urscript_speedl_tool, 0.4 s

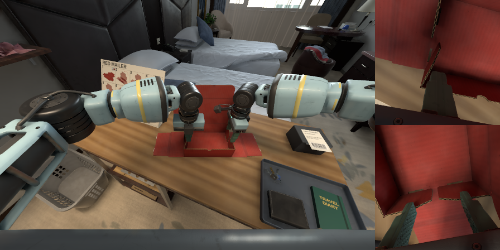R 202 450 368, 0 100 1, -1 -1 100, 64. L 5 428 325, 1 100 0, 100 -1 0, 0. Base. Head 0 47. Camera 529, 0 73 68, 100 0 0

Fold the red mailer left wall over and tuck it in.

speedl(in_tool([0.000, 0.000, 0.000, 0.00, 0.00, 0.00]), a=5) # right
rq_move(104) # right
speedl(in_tool([0.049, -0.204, -0.003, -0.01, 0.01, 0.00]), a=5) # left
rq_move(254) # left
set_base([0.000, 0.000, 0.000])
set_head([0.00, 0.00])
